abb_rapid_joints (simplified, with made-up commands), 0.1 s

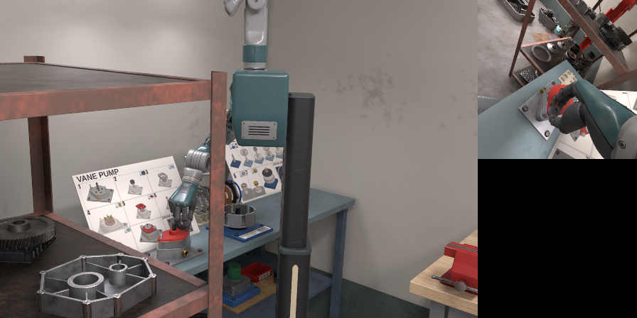R joints 25 55 -79 132 26 -46 13, 260 -28 94, 0 0 -100, 38 93 0, 16, tips 14 30 124, 25 61 126, 6 61 125, -10 41 57, -22 41 51. Torso joints 899. Base. Camera 49 1605 706, 3 -97 -23, -100 -3 3
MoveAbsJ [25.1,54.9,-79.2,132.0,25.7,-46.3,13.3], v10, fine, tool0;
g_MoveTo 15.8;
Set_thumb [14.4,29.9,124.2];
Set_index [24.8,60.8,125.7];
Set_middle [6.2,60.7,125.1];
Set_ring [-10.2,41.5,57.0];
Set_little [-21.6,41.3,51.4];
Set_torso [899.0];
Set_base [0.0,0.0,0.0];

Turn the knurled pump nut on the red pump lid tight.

MoveAbsJ [8.5,49.4,-69.6,135.6,0.0,-61.1,40.3], v800, fine, tool0;
g_MoveTo 1.2;
Set_thumb [19.4,52.0,117.2];
Set_index [22.0,48.2,121.1];
Set_middle [6.0,50.2,120.8];
Set_ring [-10.5,41.8,56.8];
Set_little [-21.3,41.3,51.2];
Set_base [-0.2,0.1,0.0];
